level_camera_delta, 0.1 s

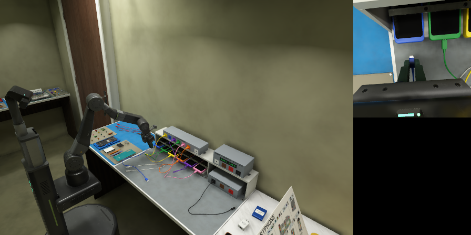R -193 949 1467, 20 96 21, 71 0 -70, 11. Base. Camera 1013, 0 43 90, 100 -1 0

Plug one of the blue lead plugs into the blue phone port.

R512516512500500500489 B500500500
